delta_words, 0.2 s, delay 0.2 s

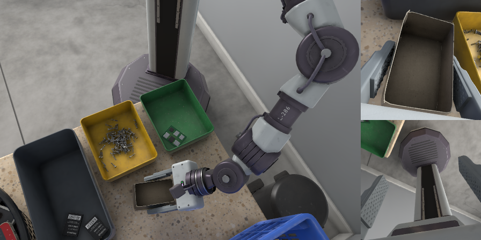R -138 376 484, 0 100 0, -95 0 30, 104. L -25 711 109, -81 58 -12, -15 -1 99, 71. Camera 774, 7 91 41, 100 -8 0

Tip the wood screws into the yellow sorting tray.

R right 0 tipaway 0 L right 1 down 42 near 1 tipaway 0 close 5
